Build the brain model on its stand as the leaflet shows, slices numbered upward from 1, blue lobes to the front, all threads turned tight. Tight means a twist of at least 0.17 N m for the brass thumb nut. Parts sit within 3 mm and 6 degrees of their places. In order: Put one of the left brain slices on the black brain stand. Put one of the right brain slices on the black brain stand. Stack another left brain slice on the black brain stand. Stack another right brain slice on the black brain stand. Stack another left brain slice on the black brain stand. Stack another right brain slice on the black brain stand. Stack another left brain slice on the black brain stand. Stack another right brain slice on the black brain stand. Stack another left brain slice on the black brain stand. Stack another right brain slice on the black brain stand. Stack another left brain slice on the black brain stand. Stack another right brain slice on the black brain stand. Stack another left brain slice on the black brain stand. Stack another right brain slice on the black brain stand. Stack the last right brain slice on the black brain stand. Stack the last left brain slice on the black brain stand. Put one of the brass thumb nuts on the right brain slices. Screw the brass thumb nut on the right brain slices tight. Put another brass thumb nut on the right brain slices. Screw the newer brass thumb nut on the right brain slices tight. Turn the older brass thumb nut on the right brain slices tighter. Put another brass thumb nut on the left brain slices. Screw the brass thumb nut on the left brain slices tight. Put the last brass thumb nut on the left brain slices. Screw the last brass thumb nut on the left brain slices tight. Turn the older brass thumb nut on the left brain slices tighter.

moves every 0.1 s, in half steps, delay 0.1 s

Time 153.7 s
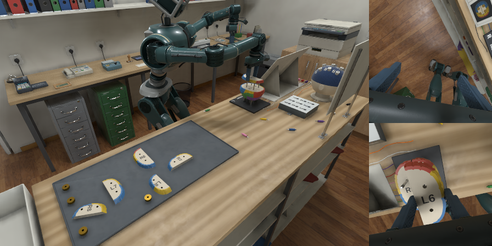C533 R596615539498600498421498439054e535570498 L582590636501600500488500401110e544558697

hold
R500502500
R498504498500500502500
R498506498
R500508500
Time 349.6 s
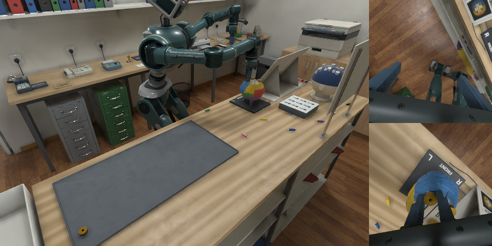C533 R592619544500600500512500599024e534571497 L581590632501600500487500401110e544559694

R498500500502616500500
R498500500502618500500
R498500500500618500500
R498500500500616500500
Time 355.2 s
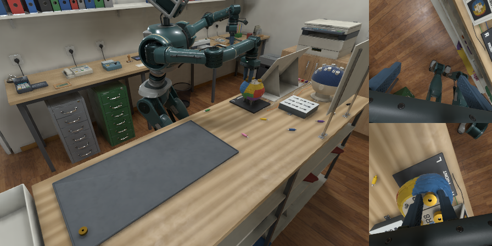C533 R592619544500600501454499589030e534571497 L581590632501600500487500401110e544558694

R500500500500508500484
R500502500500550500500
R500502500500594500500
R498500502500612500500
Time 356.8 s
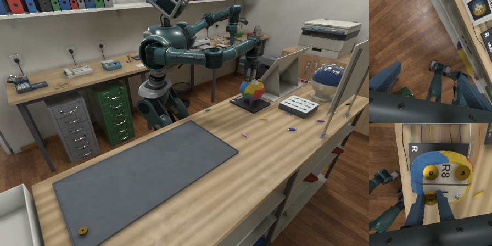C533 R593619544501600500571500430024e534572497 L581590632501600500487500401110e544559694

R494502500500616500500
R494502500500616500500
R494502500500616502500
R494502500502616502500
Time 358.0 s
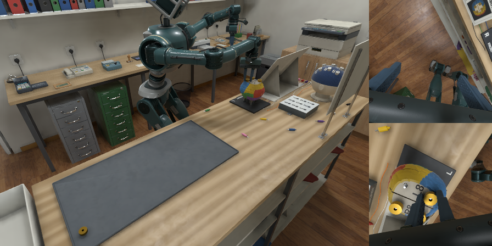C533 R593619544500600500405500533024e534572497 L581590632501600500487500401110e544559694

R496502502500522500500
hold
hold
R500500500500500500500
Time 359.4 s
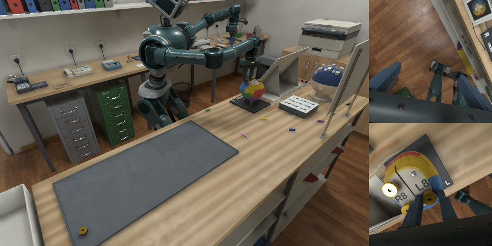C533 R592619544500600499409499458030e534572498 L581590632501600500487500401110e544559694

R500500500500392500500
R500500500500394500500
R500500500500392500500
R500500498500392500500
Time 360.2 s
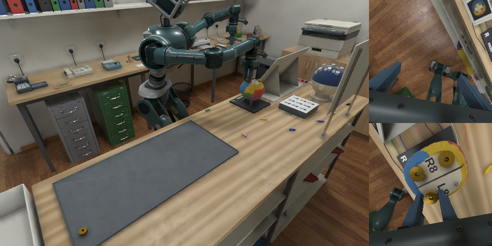C533 R592620544500600500550500414030e534572497 L581590632501600500487500401110e544559694

R500500500500400500500
R500500500500438500500
hold
hold
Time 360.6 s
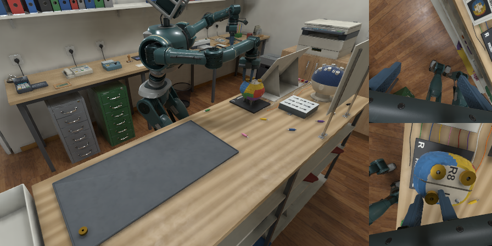C533 R592620544500600500590500456030e534572497 L581590632501600500487500401110e544559694

hold
R502500500500550500484
R500500500500598500500
R500500500500614500500
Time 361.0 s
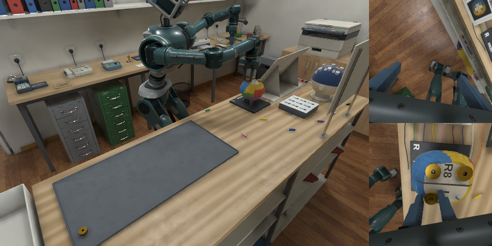C533 R593620544501600500575499434025e534572497 L581590632501600500487500401110e544559694

R498500502500614500500
R498500502500614500500
R498500502500616500500
R498500500500616500500
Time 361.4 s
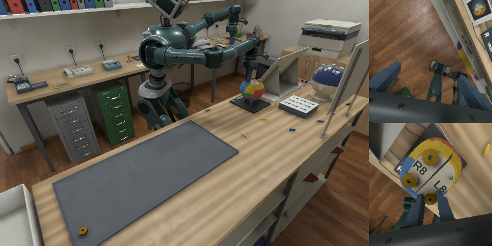C533 R593620544500600499498499400024e534572497 L581590632501600500487500401110e544559694

R498500500500608500500
R498500500500566500500
R498500500500522500500
R498500500500504500500
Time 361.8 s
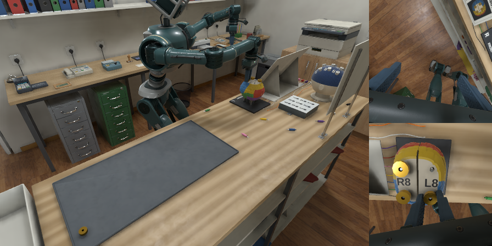C533 R593620544500600499440499420024e534572498 L581590632501600500487500401110e544559694

hold
R498500500500500500512
hold
R498500500
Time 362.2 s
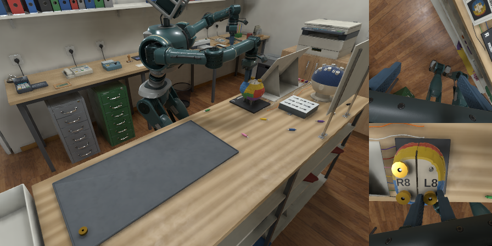C533 R592620544500600499439499421031e534572498 L581590632501600500487500401110e544559694

hold
R500496500
R498478498
R492460492
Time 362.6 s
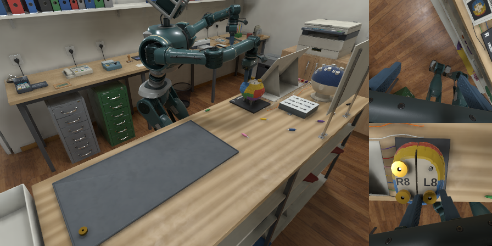C533 R592619544500600499439499421036e534572498 L581590632501600500487500401110e544559694

R467466471
R439482448502498500500
R422496424502496500500
R416506412500492502500
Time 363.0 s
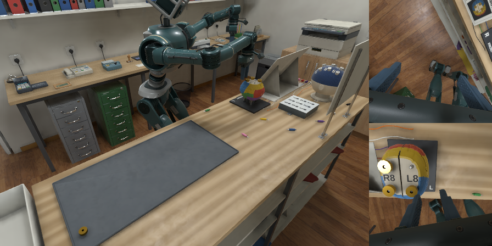C533 R583613536501600500440500420036e530569488 L581590632501600500487500401110e544559694

R419514404500488502500
R425520400500486502500
R429522398500486502500
R429522396500484502500
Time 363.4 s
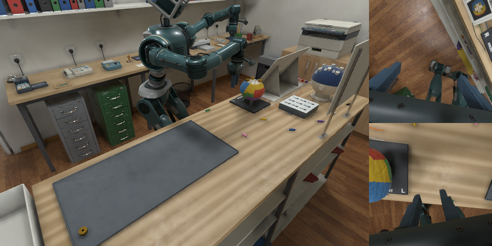C533 R565616514501600500447500415036e513572467 L581590632501600500487500401110e544559694

R429524396500484502500
R429524398500484502500
R429522398500484500500
R429522398498484500500
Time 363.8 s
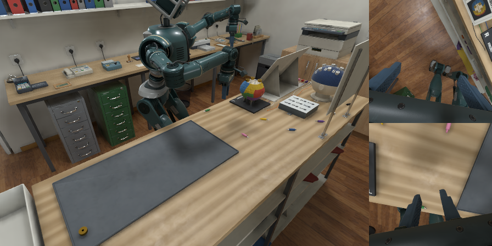C533 R550621492500600500458500409036e490575452 L581590632500600500487500401110e544559694

R431522398498486502500
R431522398500486502500
R431522398500484500500
R431522398500484500500
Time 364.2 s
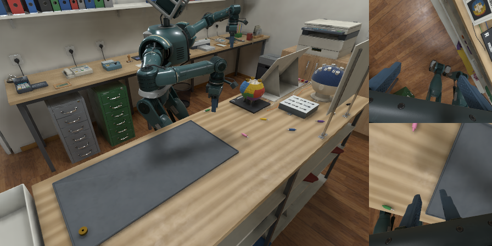C533 R534626469500600500468500405036e465576447 L581590632501600500487500401110e544559694

R431522398500486502500
R431522398498486502500
R431522398498484500500
R431522398500484500500
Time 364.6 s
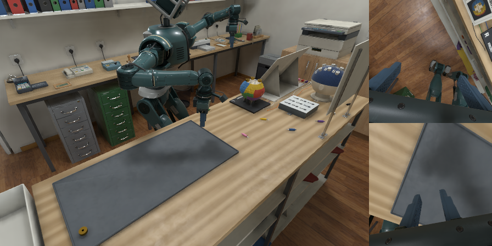C533 R518631446500600500479500402036e445575449 L581590632501600500487500401110e544559694

R431522398500484500500
R431522398498484500500
R431522398498484500500
R431522398500484500500e484502504
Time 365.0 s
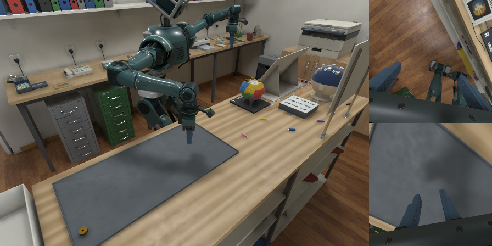C533 R503636423500600500491500400036e434572452 L581590632501600500487500401110e544559694

R429522398500484502500e496504500
R431520398498484500500e506504496
R433522398498484500500e518504494
R433522400500486500500e532510489
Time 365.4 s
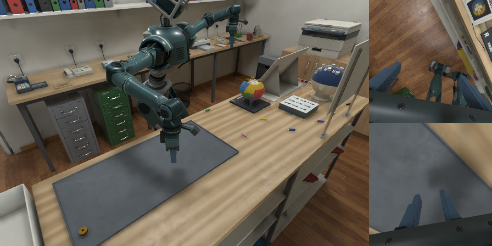C533 R487641400501600500503500400036e433573452 L581590632501600500487500401110e544559694

R440522410500486500500
R450522423498488502500
R465524445498492502500
R481524466498494500500
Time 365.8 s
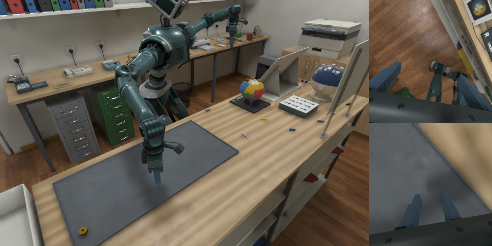C533 R473646382500600500512500401036e442576449 L581590632501600500487500401110e544559694

R494516484
hold
R500502500
hold
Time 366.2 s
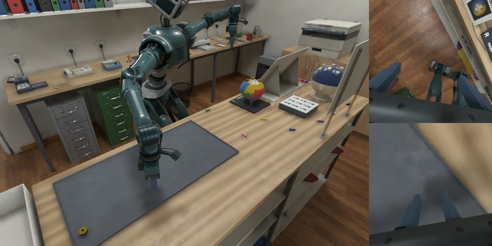C533 R472648379500600500514500401036e447578448 L581590632501600500487500401110e544559694

hold
B498497500
B495493500
B491487500
B488482500
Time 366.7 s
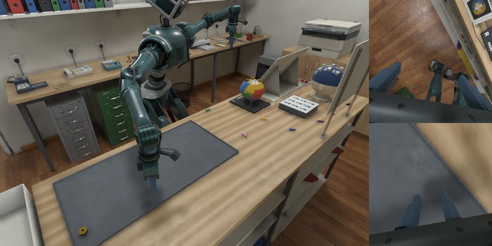C533 R471648378500600499514499401036e446578447 L580591631500600500487500401110e543559693

R500500498 B485478501
B482474501
R500500500 B479471501
B477468500
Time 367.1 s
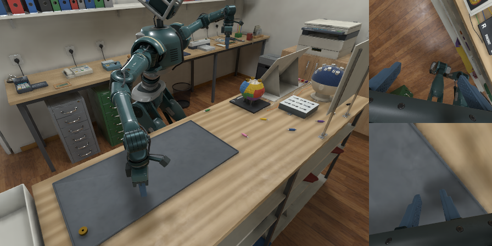C533 R462648371500600499514499401036e437578440 L571591625500600500487500401110e533559686

B476466500
B476465501
B476464501
B476465501
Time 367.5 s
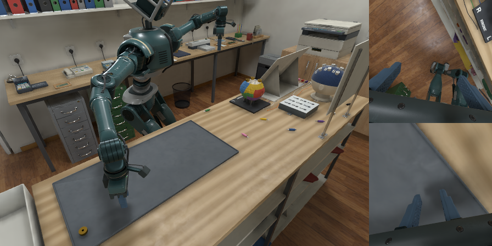C533 R447648360500600499515499401036e423578430 L556590614501600500487500401110e518559675

B476466500
B478468500
B480470501
B482474501
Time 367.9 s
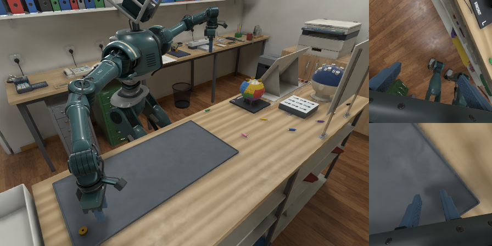C533 R433648349500600499515499401036e408578418 L541590603501600500487500401110e504559664

B484478500
B487482500
B491487500
B495492500
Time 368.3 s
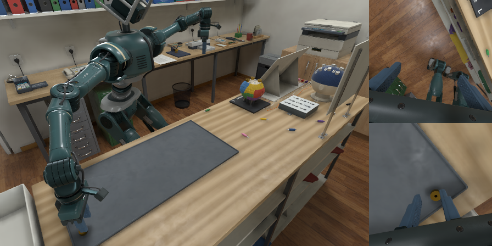C533 R423648341501600499515499401036e398578411 L531590595501600500487500401110e493559657

hold
hold
hold
hold
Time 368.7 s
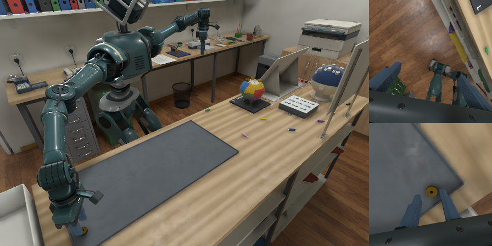C533 R421648339500600499515499401036e397578409 L529590594501600500487500401110e492559655

hold
R498516498e516496498 Le498490502
R496530496
R498534496
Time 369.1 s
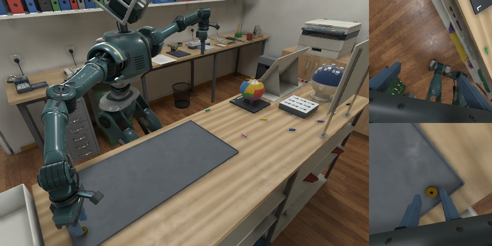C533 R421650339500600499515499401036e398578409 L529590594501600500487500401110e491558655

R498530498
R500516500
hold
hold
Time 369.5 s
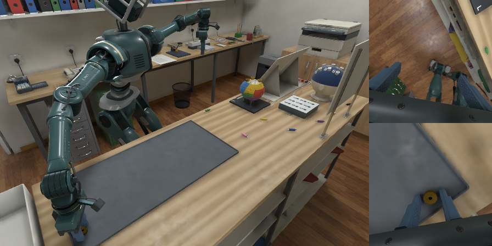C533 R421656339500600499515499401036e401580409 L529590594501600500487500401110e491558655

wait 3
R502500500
R504500500
hold
hold
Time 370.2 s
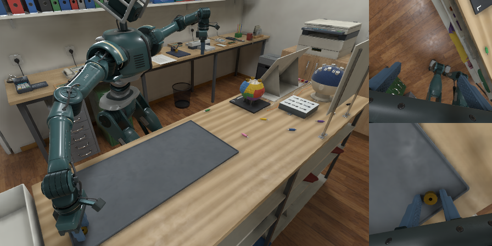C533 R421656339500600499515499401036e401580409 L529590594501600500487500401110e491558655

hold
R500500500502500500464
hold
hold
hold
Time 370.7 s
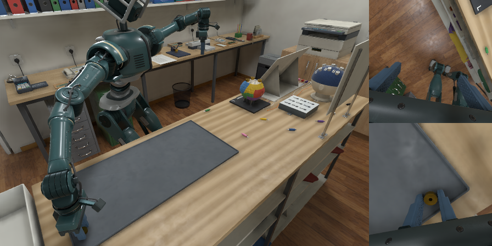C533 R421656339500600500515500401024e403580409 L529590594501600500487500401110e491558655

hold
hold
R500486502
R502466504498498500500
R517458520500488500500
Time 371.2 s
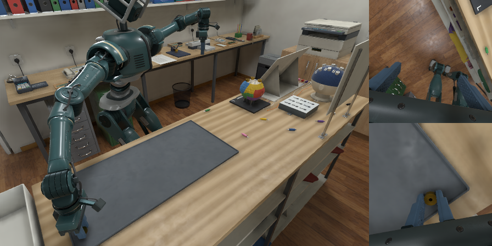C533 R421655339500600500515500401022e402580409 L529590594501600500487500401110e491558655

R539462547502472500500
R560468568500460500500
R570472584500452500500
R576474594502446500500
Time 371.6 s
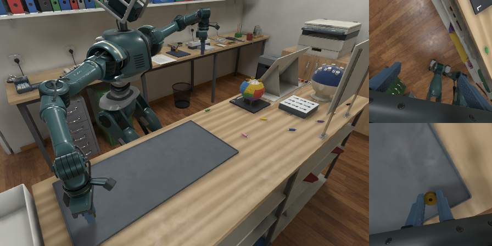C533 R429646348500600499534499406022e391573410 L529590594501600500487500401110e491558655

R579472598502444500500
R579472596502444500500
R581474596504442500500
R581474598504442500500
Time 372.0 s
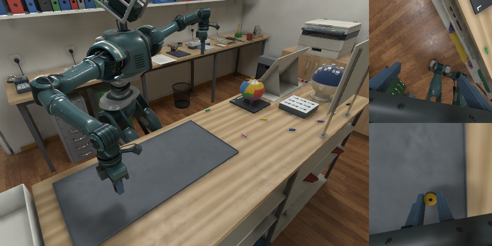C533 R446640369500600499569499428022e386571412 L529590594501600500487500401110e491558655

R581474596502444500500
R578474594500446500500
R579472596502444500500
R579472596502444500500
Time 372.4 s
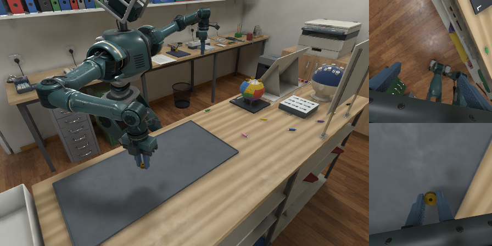C533 R464634390500600499593500464022e392573410 L529590594501600500487500401110e491558655

R579474596502444500500e566508490
R578474594502444500500e576502492
R578472594500446500500
R578472594500446500500
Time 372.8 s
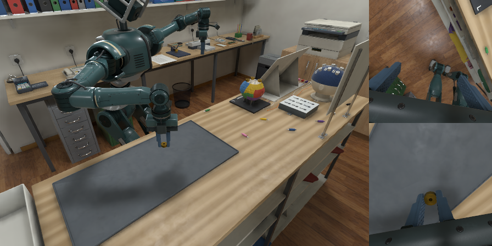C533 R482628411500600500600500507022e407575408 L529590594501600500487500401110e491558655

R578474594502444500500
R578474594502444500500
R578472594500444498500
R576472594500446498500
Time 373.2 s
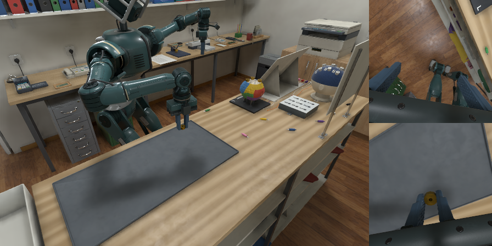C533 R499622432499600500588501548022e429576410 L529590594501600500487500401110e491558655

R576472594500446500500
R578474594500444500500e599482551
R578474594500444498500
R578476594500446498500
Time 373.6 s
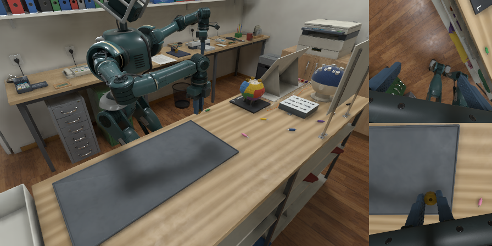C533 R517616453499600500559501580022e451573420 L529590594501600500487500401110e491558655

R578482594500446500500
R581490596500446500500
R581498596500446498500
R576504590500448498500
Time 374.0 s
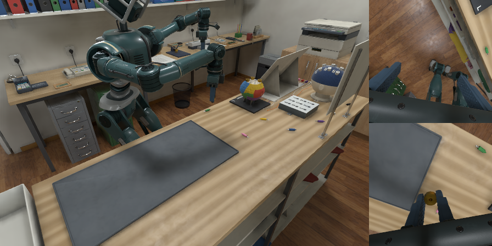C533 R535612474499600500521500598022e471570437 L529590594501600500487500401110e491558655

R568508580500454498500
R556510567500464498500
R541508547500474498500
R527504529500484498500
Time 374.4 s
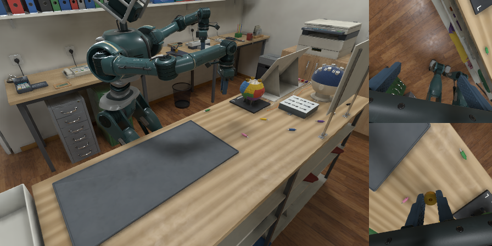C533 R550613492499600500486500599022e483569460 L529590594501600500487500401110e491558655

R512502512500492498500
hold
hold
hold
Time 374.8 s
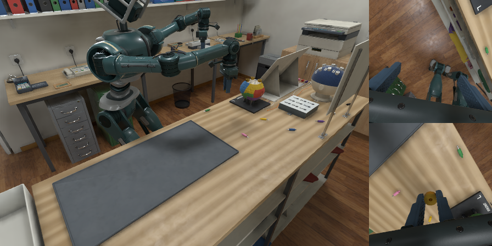C533 R553613496500600499478501597022e485568466 L529590594501600500487500401110e491558655

B501501500
B503505500
B507510500
B511515500
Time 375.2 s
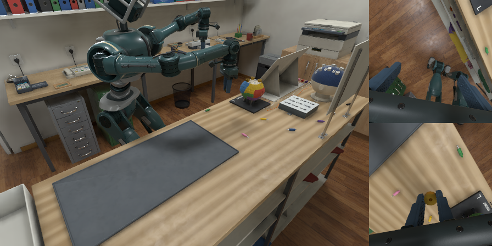C533 R554613497500600500478500598022e486568466 L530590594501600500487500401110e492558656

B515520500
B517524500
B520528500
B522531499
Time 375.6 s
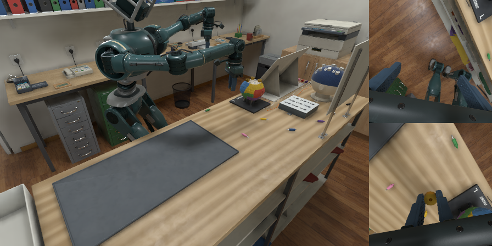C533 R562613503500600500478500598022e494568472 L538590600501600500487500401110e500558662

B524534499
B525535500
B525535500
B525535500
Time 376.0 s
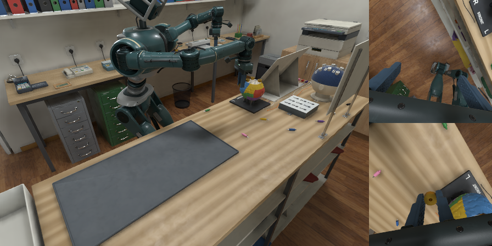C533 R577613514500600500478500598022e509568483 L553590611501600500487500401110e515558673

B525534500
B523533500
B521530499
B519527499
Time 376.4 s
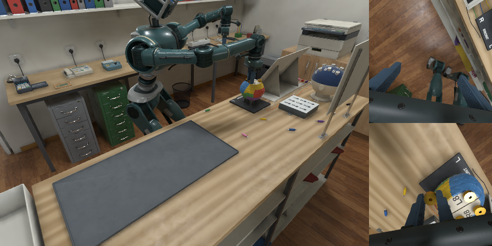C533 R592614525500600500478501598022e524568494 L568590622500600500487500401110e530558684

B517523500
B513518500
B509513500
B506508500
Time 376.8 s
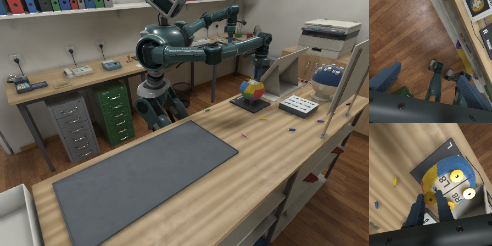C533 R602614532500600499478501598022e534568502 L579591630500600500487500401110e541558692

hold
hold
hold
hold
